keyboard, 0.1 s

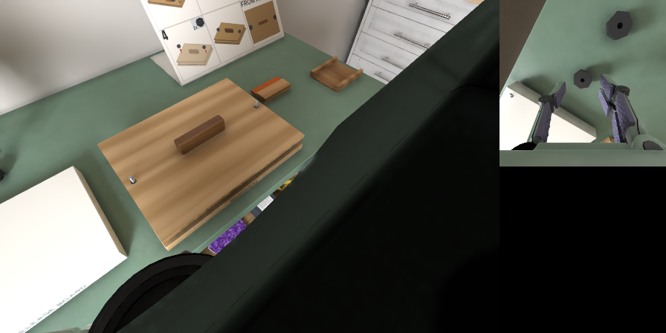R -532 354 255, 0 100 0, 16 0 99, 59. Base. Head -41 56. Camera 418, 0 83 56, 100 0 0

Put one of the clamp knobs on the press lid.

> f8
